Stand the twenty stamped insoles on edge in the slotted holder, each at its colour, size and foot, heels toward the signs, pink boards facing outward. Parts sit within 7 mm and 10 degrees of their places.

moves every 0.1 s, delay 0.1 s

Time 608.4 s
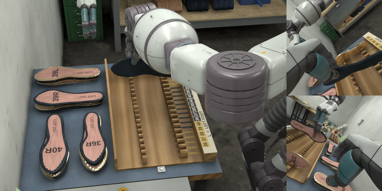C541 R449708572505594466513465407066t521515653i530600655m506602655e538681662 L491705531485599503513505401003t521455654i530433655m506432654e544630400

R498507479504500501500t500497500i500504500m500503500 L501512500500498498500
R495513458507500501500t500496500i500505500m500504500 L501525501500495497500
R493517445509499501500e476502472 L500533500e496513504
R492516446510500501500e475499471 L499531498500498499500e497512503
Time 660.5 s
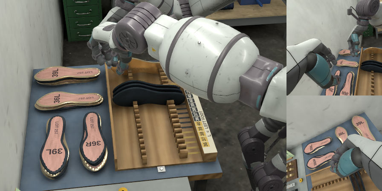C541 R474696513519560422424559527000t521550653i530565654m506565654e539719622 L478665470494598521568519429037t522471653i530414654m506414654e587620370

R510498516494508483500e502488524 L489514547500513504500e461504521
R508498517495508483500e500482532 L488515547500513504500e461507523
R508499518495507482500e501484529 L488515549500513504500e461509525
R508499517495507482500e503485528 L488515548500513505500e462510526
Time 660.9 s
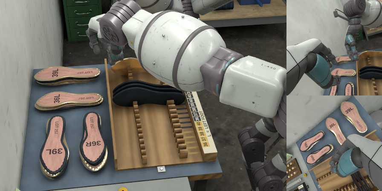C541 R478694519522548415444577530000t521550653i530565654m506565654e540716629 L472671490493598521552521417037t522471653i530414654m506414654e570621379

R509498516495507482500e505491521 L488514547500513505500e463511528
R509498516495507482500e507496515 L488514547500513504500e463513530
R510499516494507482500e508493520 L488515548500513504500e464514533
R508499515495506484500e508491523 L489514545500512504500e468514532
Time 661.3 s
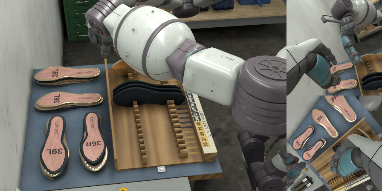C541 R482693526523536410469591529000t521550653i530565654m506565654e542712638 L467677510492597522534523409037t522471653i530414654m506414654e554626390

R505499511497504490500e505494514 L493509529500507503500e480509520
Re502498504
R502499499500500499500 L500499498
L501499496501500500500
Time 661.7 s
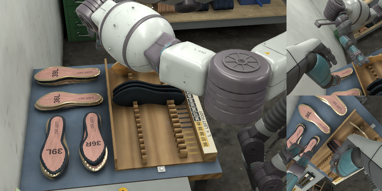C541 R484693531522528407486596526000t521550653i530565654m506565654e544710644 L463681523491597522523524406037t522471653i530414654m506414654e545630399

hold
hold
hold
hold
